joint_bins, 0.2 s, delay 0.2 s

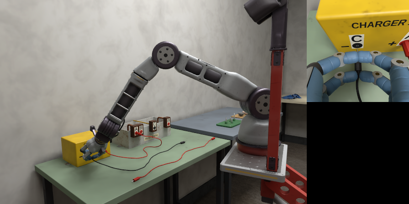R joints -29 57 89 84 -31 42, 963 248 61, 70 -20 -68, -29 -96 -2, 0, tips 18 -4 131, 18 5 132, -18 10 131, -18 -8 131. Torso joints 485. Base. Camera 127 1049 481, 50 -85 -15, -86 -50 -3

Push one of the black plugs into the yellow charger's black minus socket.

129 129 126 129 129 126 1 128 128 128 128 128 128 128 128 128 128 128 128 128 128 128 128
